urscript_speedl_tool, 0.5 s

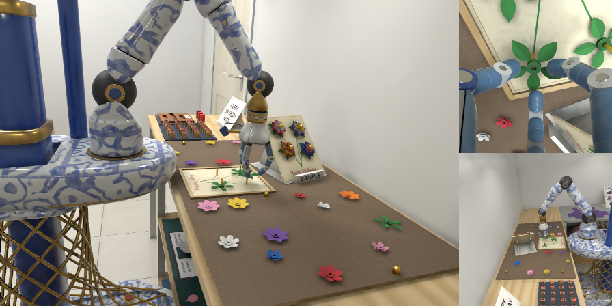R 90 342 871, 0 100 0, 47 0 88, 35, tips 0 -26 146, 21 10 146, -23 14 146. Base. Camera 402, 2 32 95, 100 -7 0

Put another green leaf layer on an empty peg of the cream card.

speedl(in_tool([0.000, 0.000, 0.051, 0.00, 0.00, 0.00]), a=5)
rq_move(218)
set_thumb([0.000, -0.002, -0.001])
set_index([0.002, 0.002, 0.000])
set_middle([0.000, 0.000, 0.000])
set_base([0.000, 0.000, 0.000])
